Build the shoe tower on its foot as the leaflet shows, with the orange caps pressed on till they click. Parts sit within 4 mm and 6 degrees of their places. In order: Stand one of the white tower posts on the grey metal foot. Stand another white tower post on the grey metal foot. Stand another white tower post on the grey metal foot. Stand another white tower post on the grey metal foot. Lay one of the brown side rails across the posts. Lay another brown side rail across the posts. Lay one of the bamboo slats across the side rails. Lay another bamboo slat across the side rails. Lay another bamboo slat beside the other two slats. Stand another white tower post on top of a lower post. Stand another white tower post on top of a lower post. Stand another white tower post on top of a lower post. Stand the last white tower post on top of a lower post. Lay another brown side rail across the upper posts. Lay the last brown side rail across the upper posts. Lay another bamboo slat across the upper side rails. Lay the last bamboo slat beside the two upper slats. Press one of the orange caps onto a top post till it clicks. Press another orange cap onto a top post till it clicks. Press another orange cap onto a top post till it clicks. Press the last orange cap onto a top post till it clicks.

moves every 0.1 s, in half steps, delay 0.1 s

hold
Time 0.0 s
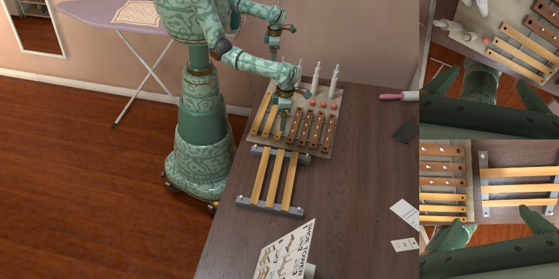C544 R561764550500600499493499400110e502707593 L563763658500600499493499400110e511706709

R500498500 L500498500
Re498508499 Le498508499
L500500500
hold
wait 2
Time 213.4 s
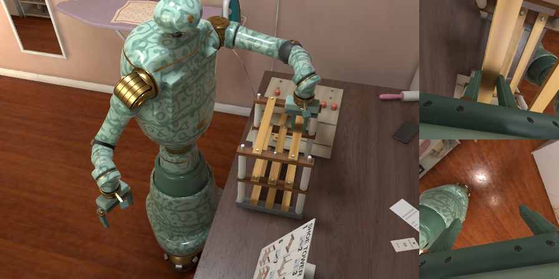C544 R407796462500600500441500419110e386770525 L569745514499600500404499527029e569708584

hold
L500500500499500502515
hold
hold
L499500502
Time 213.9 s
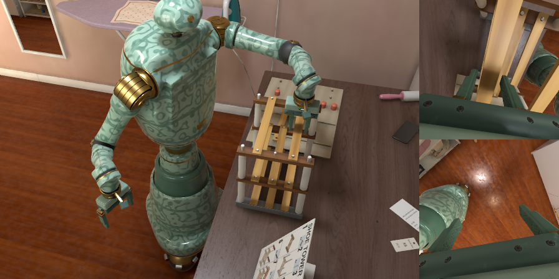C544 R407796462500600500441500419110e386770525 L569745514499600500404499527044e569709584

L499488502
L499464504
L502454528
L505464568
L507480602500502500500e532492594
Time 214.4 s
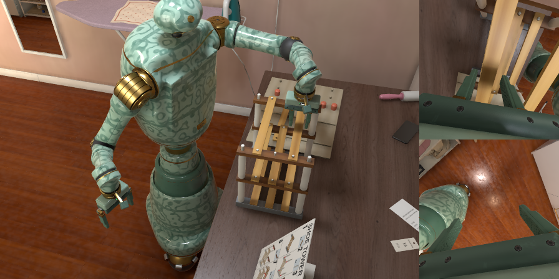C544 R407796461500600500441500419110e386770525 L569740516499600500404499527044e570704587

L509494621e529504613
L508500628500502500500e523504623
L506502630502502501500e512504627
L506516624502504501500
L507538617
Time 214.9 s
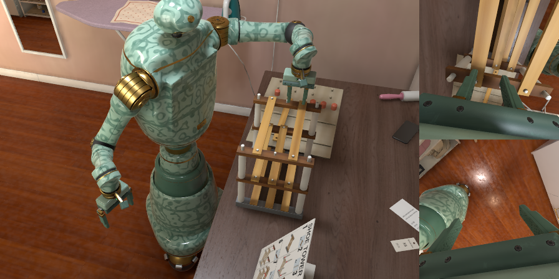C544 R407796462500600500441500419110e386770525 L571737548500600498404500529044e577704617

L506564606
L505582595503502503500
L503594588
L505596586503502500500
L506596585
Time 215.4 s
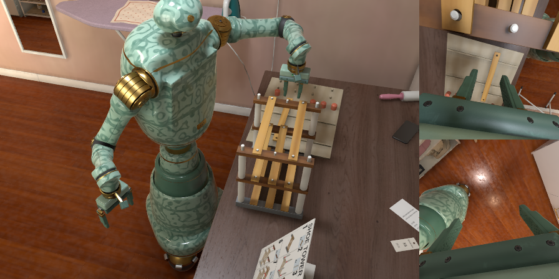C544 R407796462500600500441500419110e386769525 L573755575499600499405499531044e571715647

L504594583
L504594583500502500500
L504594583
L504590581
L504582575498502499500
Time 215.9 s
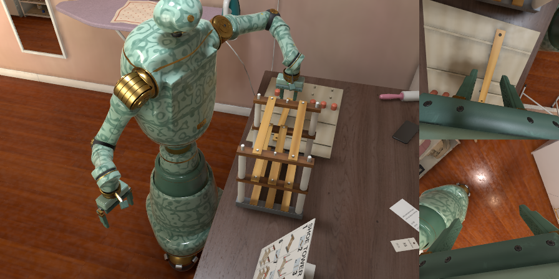C544 R407796462500600500441500419110e386769525 L574782598499600499405499532044e558716668

L504568562
L503548545
L500528527
L499512510
hold
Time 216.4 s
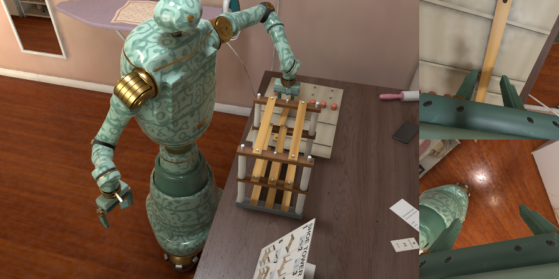C544 R407796462500600500441500419110e386769525 L575798613499600499405500533044e552712675

hold
L501514498
L501530498503502500500
L500544500
L500550500
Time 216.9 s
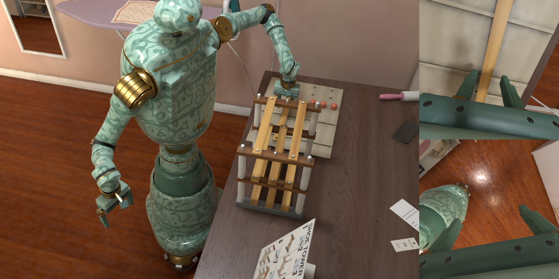C544 R407796462500600500441500419110e386769525 L575801613499600499405500533044e553714674

L499552502
L500546500
L500538500
L500530500
L497524500
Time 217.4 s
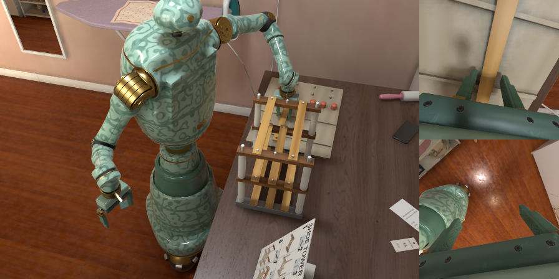C544 R407796462500600500441500419110e386769525 L575815613499600500406499533044e554722671

L499518502
L500510500
hold
hold
L500498500500500500460
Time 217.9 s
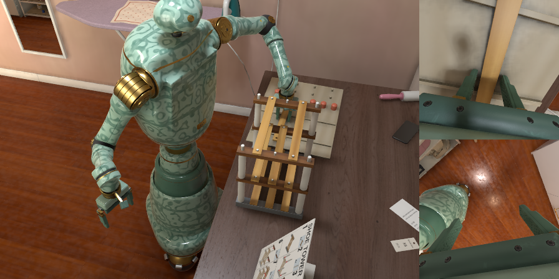C544 R407796462500600500441500419110e386769525 L575819613499600500406499533044e554725670

L500500500500500500460
L500500500500500500471
hold
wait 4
L500474500
L498446499
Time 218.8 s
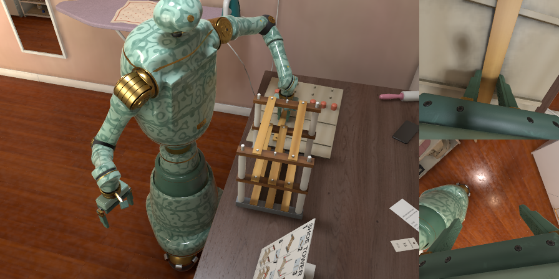C544 R407796462500600500441500419110e386769525 L575819613499600500406499533029e554725670

L498416493
L496396486
L494380482
L494374479
L494372476
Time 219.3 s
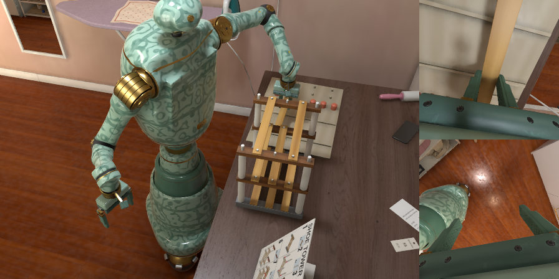C544 R407796462500600500441500419110e386769525 L574799611500600500406500533029e553713674

L493372475
L493372475500498500500
L494372476
L494374476
L493378468
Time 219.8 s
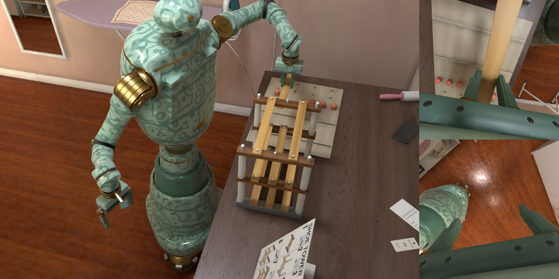C544 R407796462500600500441500419110e386769525 L573761604500600500405500532029e554706674

L489398443500498503500
L483424413e571500403
L478458388e570478389
L473484376500498500500e560472382
L473496373
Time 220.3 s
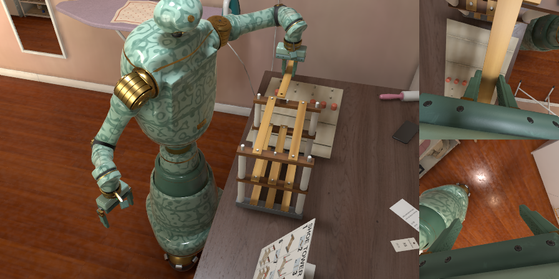C544 R407796462500600500441499419110e386770525 L569737586499600501405499532029e568706654

L472498370497498500500
L471498369497498500500
L471498369497496500500
L470500370e499502370
L471500372e487506369
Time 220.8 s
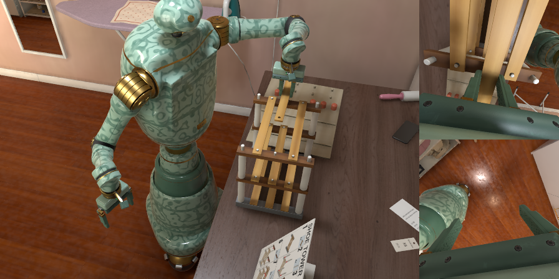C544 R407796462500600500441499419110e386770525 L562737554499600501404499530029e577702619

L473500379497498500500e478504382
L475502391e471504396
L482512420496498499500
L488520450
L494514476
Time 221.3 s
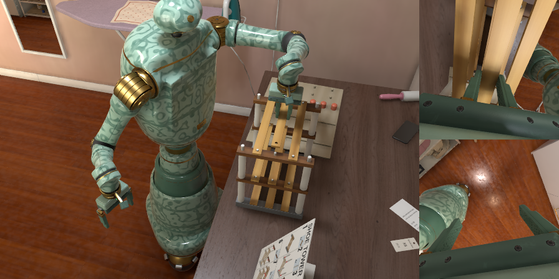C544 R407796462500600500441500419110e386770525 L555737523499600501404499528029e571702589

hold
L498500499500500500500
hold
hold
hold
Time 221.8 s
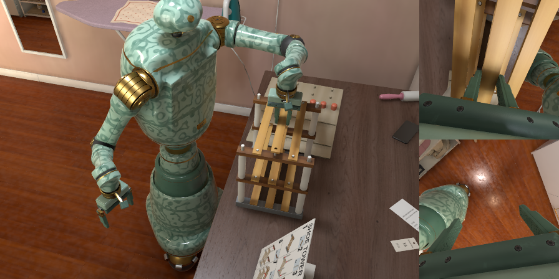C544 R407796462500600500441500419110e386770525 L554740518500600500404500527029e570704587

L499504502
L499508502
L500508500
L500508500
L500510500
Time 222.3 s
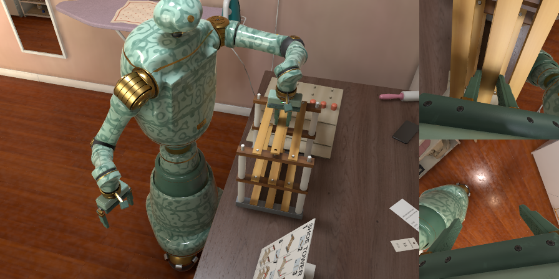C544 R407796462500600500441500419110e386770525 L554741518500600500404500527029e570705587

L499510502
L499510502
L500510500
L500508500
L500508500
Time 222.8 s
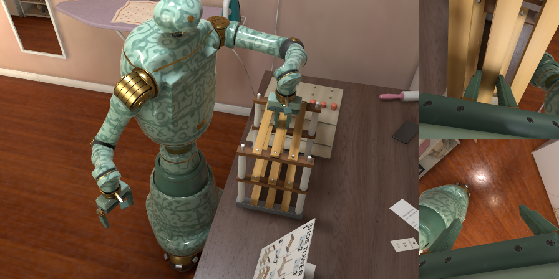C544 R407796462500600500441500419110e386770525 L554744518500600500404500527029e570707587

hold
hold
L499500502
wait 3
L500500500500500500515
hold
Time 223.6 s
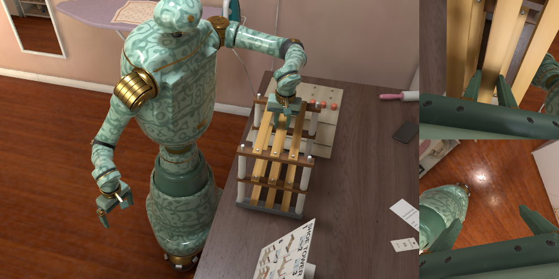C544 R407796462500600500441500419110e386770525 L554745518500600500404500527029e570708587

hold
hold
L499486502
L499464504
L503456527
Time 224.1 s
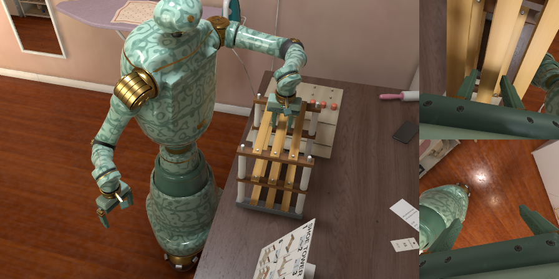C544 R407796462500600500441500419110e386770525 L554744518500600500404500527044e570707587

L509464566e523478559
L514480600e529492592
L517492618e528498611
L516498625e520502621
L516502628
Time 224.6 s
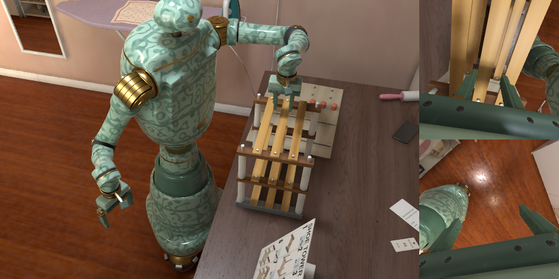C544 R407796462500600500441500419110e386770525 L557737537500600499404500527044e576702605

L515514627
L514532621
L514548615
L514560612
L513568610
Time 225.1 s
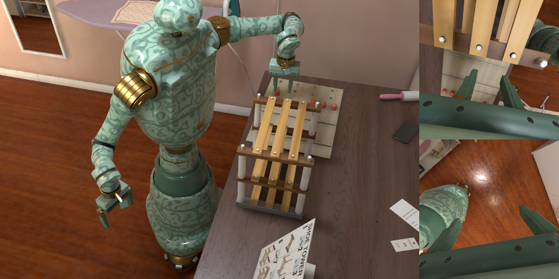C544 R407796462500600500441500419110e386770525 L561743570500600499404500527044e574707639

L512570608
L513568607502500501500
L513566607
L512566606
L512566606
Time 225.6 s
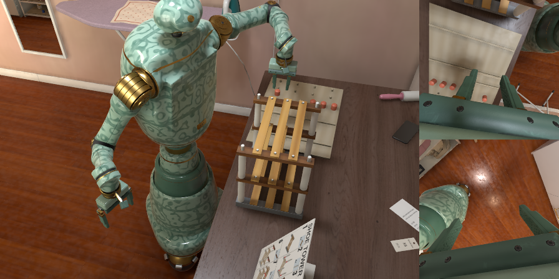C544 R407796462500600500441500419110e386770525 L565762599499600500404499527044e556707671

L515566605
L515566605
L512566606
L512566606
L513566604
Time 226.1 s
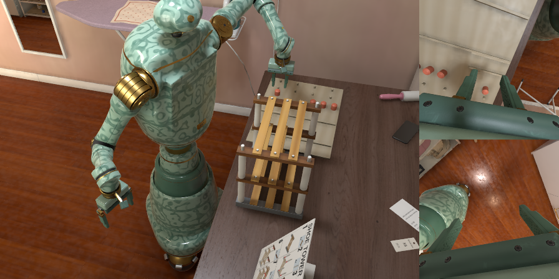C544 R407796462500600500441500419110e386770525 L569781628499600500404499527044e539692685

L513566604
L513564601
L512560593
L508548576
L505534555
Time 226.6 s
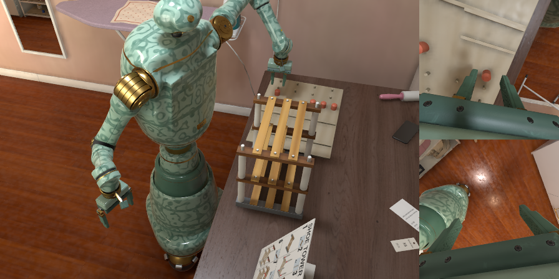C544 R407796462500600500441500419110e386770525 L572799656499600499404499527044e535690686

L504520532
L502508513
hold
hold
L501512498
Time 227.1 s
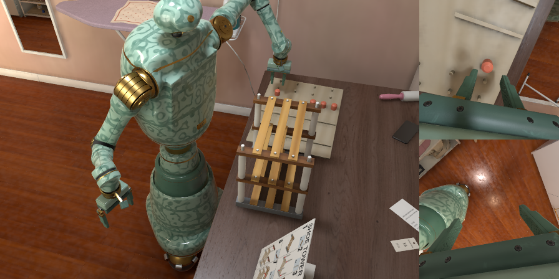C544 R407796462500600500441500419110e386770525 L573804664499600499404500527044e536691686

L504528498
L507534498
L506534500
L500530500
L498524499
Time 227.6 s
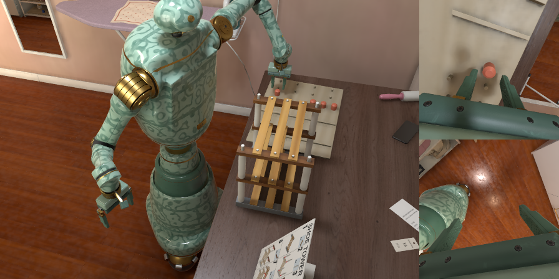C544 R407796462500600500441500419110e386770525 L574811664499600500404499527044e540696685

L500522500
L500522500
L500522500
L500520500
hold
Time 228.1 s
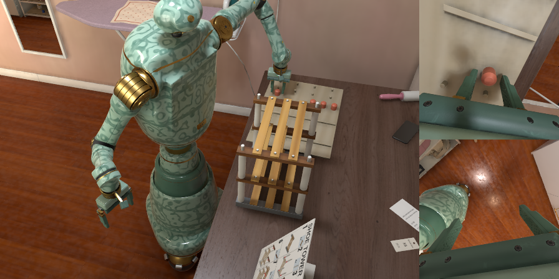C544 R407796462500600500441500419110e386770525 L574818663499600500404499527044e543700683

L500502500
hold
L500500500500500500460
L500500500500500500460
L500500500500500500471
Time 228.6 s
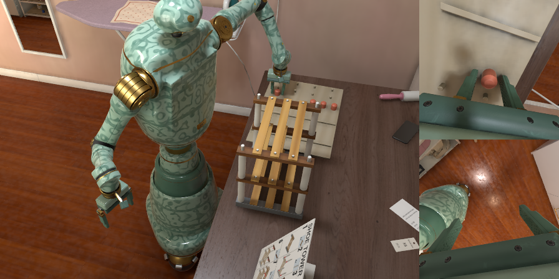C544 R407796462500600500441500419110e386770525 L574819664499600500404500527029e544701682

hold
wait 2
L498476499
L500452494
L507432474e474470515
L513424448e475476513
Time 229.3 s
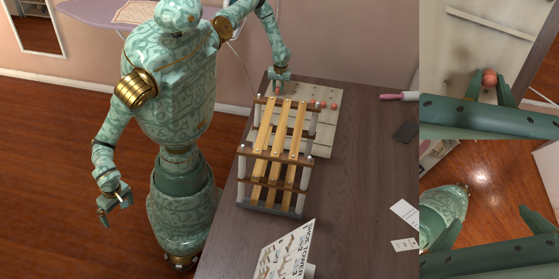C544 R407796462500600500441500419110e386770525 L574814663500600500404500527027e542698684

L515424425
L516428408
L514430401
L510430397
L504428398
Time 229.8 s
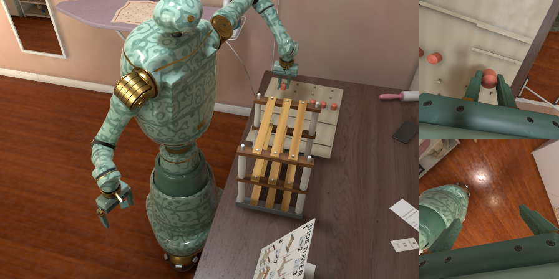C544 R407796462500600500441500419110e386770525 L578794643500600500404500527027e539694685

L498430398
L493430396
L487430396
L480430398
L470430400
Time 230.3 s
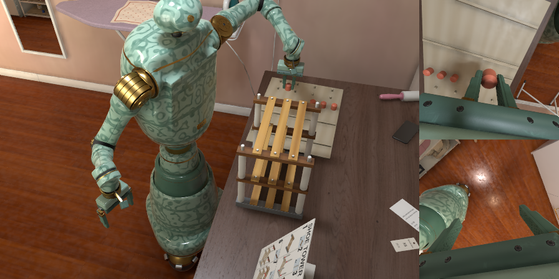C544 R407796462500600500441500419110e386770525 L577775615500600500404500527027e548701679

L463430402
L459430404e563530425
L454430407e563514415
L448428410
L442428415
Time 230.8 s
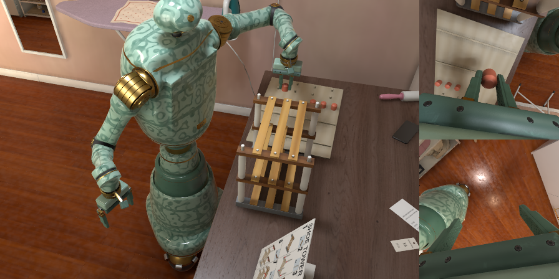C544 R407796462500600500441499419110e386769525 L567756590500600500404500527027e564710662

L436428418
L431430421
L427434426499500502500
L424454432
L425474437
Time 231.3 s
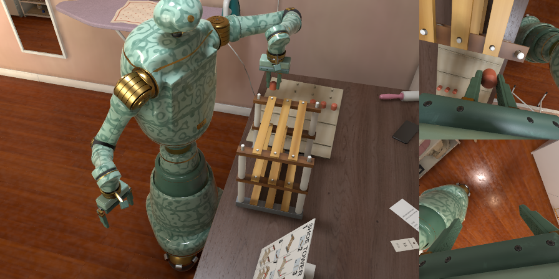C544 R407796462500600500441499419110e386770525 L550737568500600500404500527027e575700634

L440488450
L458496466e500496445
L478500483
hold
hold
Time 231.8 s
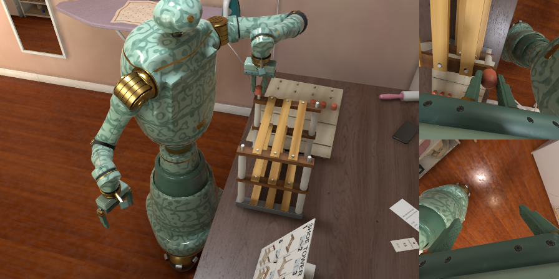C544 R407796462500600500441500419110e386770525 L536733557500600500404500527027e577694615

hold
hold
L499502504
L501504508
L502506510
L503506508
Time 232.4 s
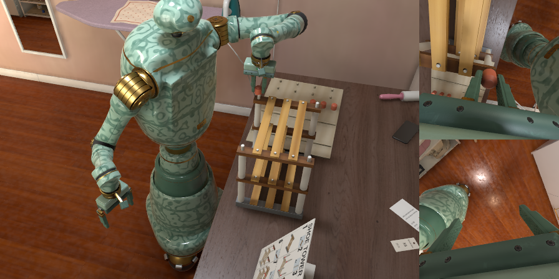C544 R407796462500600500441500419110e386770525 L536734558499600500404499527027e577695616

L502506507
L501506508
L501504508
L502504510
L502506510
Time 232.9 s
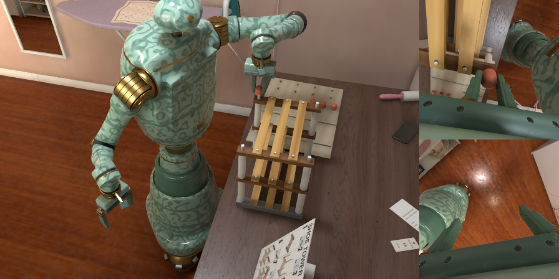C544 R407796462500600500441500419110e386770525 L537735560499600500404499527027e577696619

L502508507
L502508504
L500508503
L499510502
L499510502
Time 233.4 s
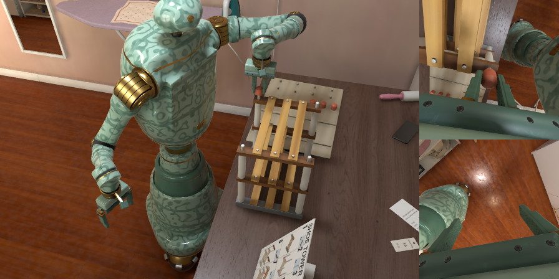C544 R407796462500600500441500419110e386770525 L538738562499600500404499527027e577698621

L500510500
L500510500
L500510500
L500510500
L500510500
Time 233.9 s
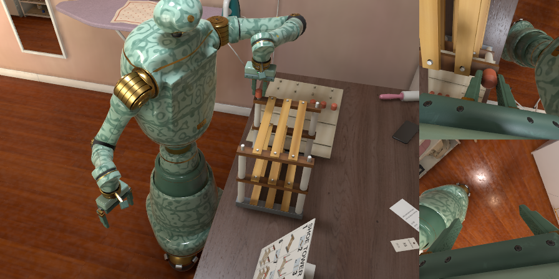C544 R407796462500600500441500419110e386770525 L538741562499600500404499527027e577700621

L499510502
L499510502
L500508500
L500500500
hold
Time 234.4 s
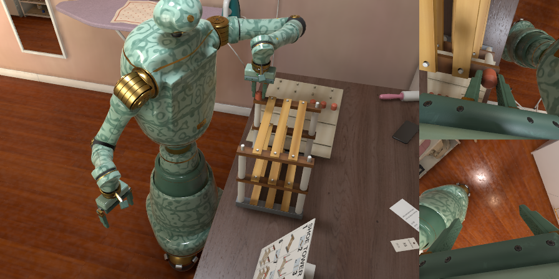C544 R407796462500600500441500419110e386769525 L537743562499600500404499527027e577702621

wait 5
L500504500
L500510500
L500514500
L499518502
L499520502
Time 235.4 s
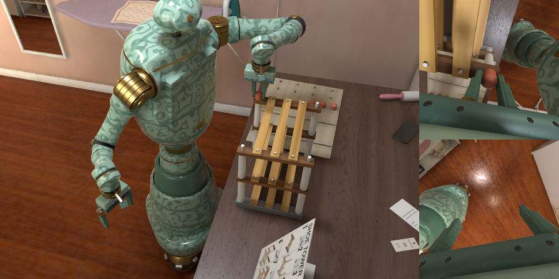C544 R407796462500600500441500419110e386770525 L537743561500600500404500527027e577702621

L499522502
hold
hold
L502512501
L500504503
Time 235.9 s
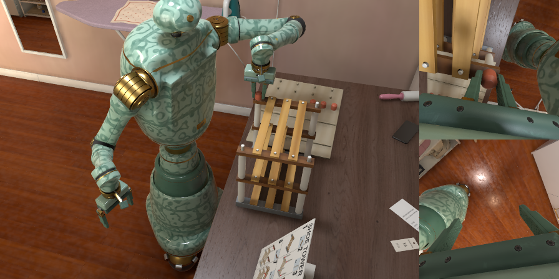C544 R407796462500600500441500419110e386770525 L537744561500600499404500527027e577702621

L499502502
L499502502
hold
hold
L499502502502500501517
hold
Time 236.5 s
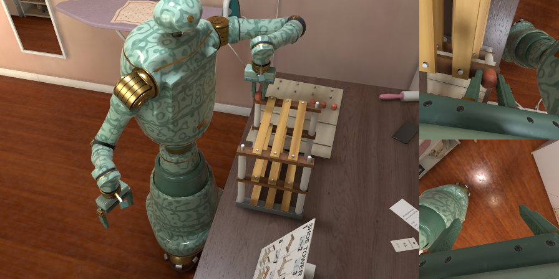C544 R407796462500600500441500419110e386770525 L537744561499600499404500527027e577702621

hold
hold
L500488500
L500466500
L514452515
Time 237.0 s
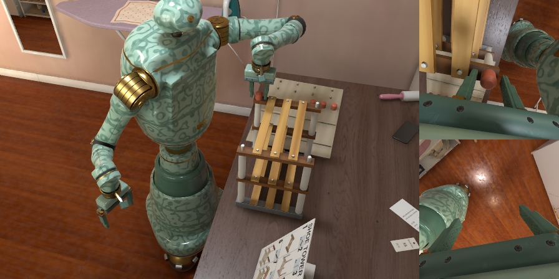C544 R407796462500600500441500419110e386770525 L537743562499600500404499527044e577702621

L537454537
L556482557
L567526572e480538602
L572558576e471558610
L572570576e461556606
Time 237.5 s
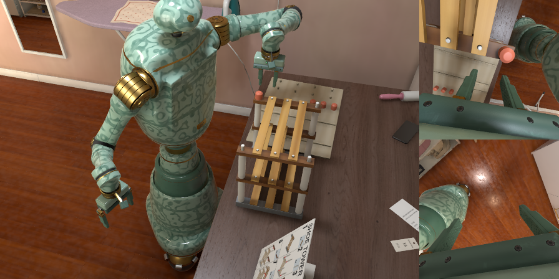C544 R407796462500600500441500419110e386769525 L548737572499600500404499527044e574700638

L572572576e452540601
L572572576
L571572577
L571572577
L572572576
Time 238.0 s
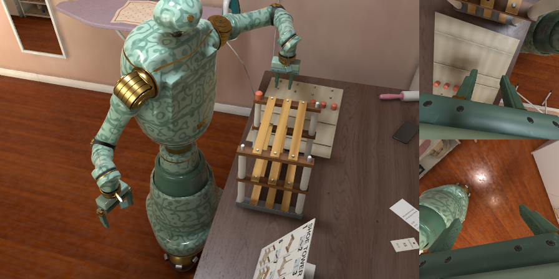C544 R407796462500600500441500419110e386769525 L568757593498600500404498527044e562709665

L572572573
L570572574
L570572574
L572572576
L572572576
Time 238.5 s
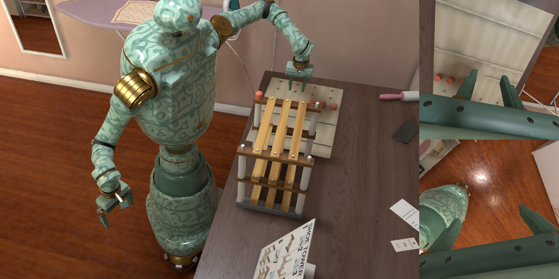C544 R407796462500600500441500419110e386769525 L587776612498600499404498527044e553706675

L572572576
L570574574
L567570572
L563564565
L552554553
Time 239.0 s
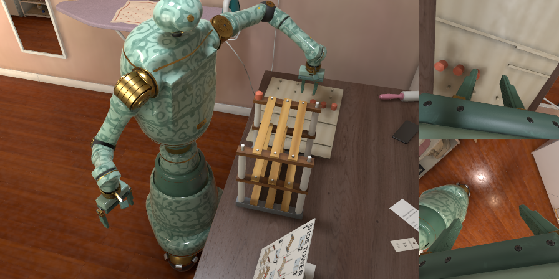C544 R407796462500600500441500419110e386769525 L604794631498600499404498527044e554711673

L537540540503500497500
L522524524
L509510511
hold
hold
